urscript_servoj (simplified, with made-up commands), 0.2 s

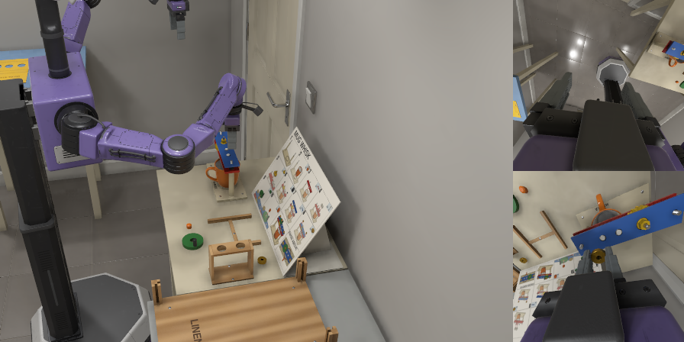R joints 81 36 107 87 -52 -128 -68, 556 -165 206, 0 0 -100, 30 95 -1, 26. L joints 151 44 45 83 -8 -124 69, 499 309 433, 0 0 -100, 0 -100 0, 94. Torso joints 825. Base. Camera 35 -1701 1227, 30 76 -57, 93 -35 3
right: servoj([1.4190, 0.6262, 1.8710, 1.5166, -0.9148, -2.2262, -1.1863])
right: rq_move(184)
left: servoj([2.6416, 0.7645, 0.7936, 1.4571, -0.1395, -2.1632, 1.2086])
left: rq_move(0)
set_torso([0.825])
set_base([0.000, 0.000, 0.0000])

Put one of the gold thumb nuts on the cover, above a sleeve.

right: servoj([1.4430, 0.4360, 1.8868, 1.4160, -0.9122, -2.2661, -1.2684])
right: rq_move(223)
left: servoj([2.6408, 0.7690, 0.7939, 1.4636, -0.1454, -2.1577, 1.2080])
set_torso([0.827])
set_base([0.000, 0.000, 0.0003])
